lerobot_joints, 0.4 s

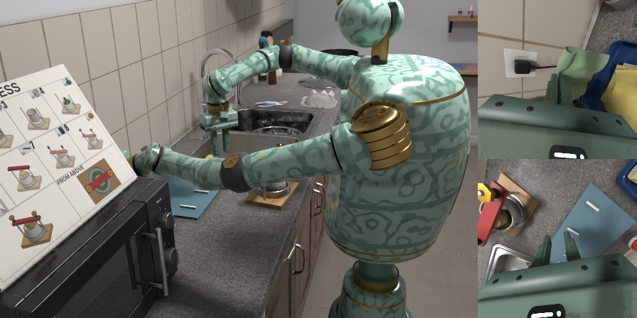R joints 105 37 -107 96 127 -95 -44, 485 -187 185, 0 0 -100, 78 62 0, 25. L joints 71 -2 -62 34 20 -39 -29, 775 54 162, 89 -10 -45, -45 5 -89, 3. Torso joints 431. Base. Camera 128 1126 726, 20 -90 -39, -98 -21 -4
{"right_j1.pos": 104.9, "right_j2.pos": 37.2, "right_j3.pos": -106.8, "right_j4.pos": 95.8, "right_j5.pos": 126.9, "right_j6.pos": -95.1, "right_j7.pos": -43.6, "right_grip.pos": 23, "left_j1.pos": 71.1, "left_j2.pos": -2.0, "left_j3.pos": -62.4, "left_j4.pos": 34.4, "left_j5.pos": 20.5, "left_j6.pos": -39.3, "left_j7.pos": -28.6, "left_grip.pos": 2, "t1.pos": 430.8, "forward.pos": 0.0, "left.pos": 0.0, "turn_left.pos": 0.0}

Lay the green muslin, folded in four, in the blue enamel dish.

{"right_j1.pos": 104.9, "right_j2.pos": 37.2, "right_j3.pos": -106.8, "right_j4.pos": 95.8, "right_j5.pos": 126.9, "right_j6.pos": -95.1, "right_j7.pos": -43.5, "right_grip.pos": 23, "left_j1.pos": 69.7, "left_j2.pos": -1.6, "left_j3.pos": -62.0, "left_j4.pos": 36.3, "left_j5.pos": 20.8, "left_j6.pos": -41.7, "left_j7.pos": -27.7, "left_grip.pos": 0, "t1.pos": 430.8, "forward.pos": 0.0, "left.pos": -0.1, "turn_left.pos": 0.0}
